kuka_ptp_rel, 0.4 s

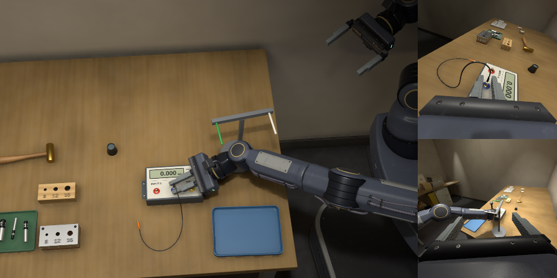R joints 30 -45 -20 139 56 61 74, 280 -270 1192, 89 40 -22, 41 -91 1, 110. L joints -25 99 18 28 64 -44 105, 774 -135 866, 90 7 -42, 13 -98 12, 17. Torso joints 528. Camera 831 564 2423, -10 -47 -88, -98 20 1

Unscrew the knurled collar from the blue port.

L: PTP_REL {A1 5.22, A2 -7.86, A3 -4.16, A4 13.81, A5 -11.46, A6 15.00, A7 3.53}
